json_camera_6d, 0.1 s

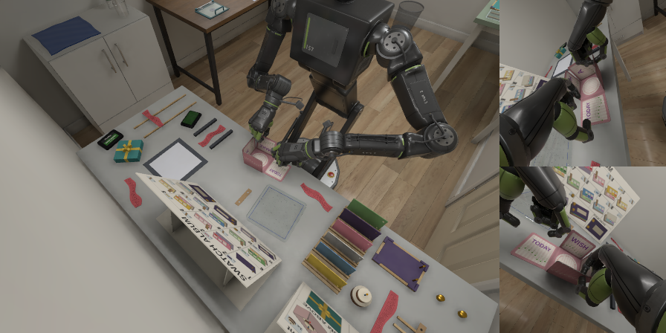R 45 -102 996, -8 66 74, -61 56 -56, 0, tips 17 34 106, 20 47 105, 6 45 63, -10 43 56, -22 42 51. L 132 -16 936, -11 51 85, 94 34 -8, 31, tips 16 -15 108, 16 -78 109, 6 -44 74, -10 -40 66, -22 -39 60. Base. Camera 838, -3 -55 -84
{"right": {"position": [0.045, -0.102, 0.996], "rotation": [0.790, 0.498, -0.359, -0.608, 0.560, -0.563], "gripper": 0.000, "thumb": [0.017, 0.034, 0.106], "index": [0.020, 0.047, 0.105], "middle": [0.006, 0.045, 0.063], "ring": [-0.010, 0.043, 0.056], "little": [-0.022, 0.042, 0.051]}, "left": {"position": [0.132, -0.016, 0.936], "rotation": [0.328, -0.790, 0.518, 0.938, 0.338, -0.078], "gripper": 0.031, "thumb": [0.016, -0.015, 0.108], "index": [0.016, -0.078, 0.109], "middle": [0.006, -0.044, 0.074], "ring": [-0.010, -0.040, 0.066], "little": [-0.022, -0.039, 0.060]}, "base": [0.000, 0.000, 0.000]}

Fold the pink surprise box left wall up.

{"right": {"position": [0.045, -0.099, 1.000], "rotation": [0.789, 0.500, -0.356, -0.609, 0.563, -0.559], "gripper": 0.000, "thumb": [0.016, 0.039, 0.103], "index": [0.023, 0.036, 0.097], "middle": [0.006, 0.045, 0.063], "ring": [-0.010, 0.043, 0.056], "little": [-0.021, 0.042, 0.051]}, "left": {"position": [0.131, -0.008, 0.950], "rotation": [0.324, -0.791, 0.519, 0.939, 0.335, -0.076], "gripper": 0.031, "thumb": [0.016, -0.014, 0.108], "index": [0.016, -0.079, 0.109], "middle": [0.006, -0.044, 0.074], "ring": [-0.010, -0.040, 0.066], "little": [-0.021, -0.039, 0.059]}, "base": [0.000, 0.000, 0.000]}
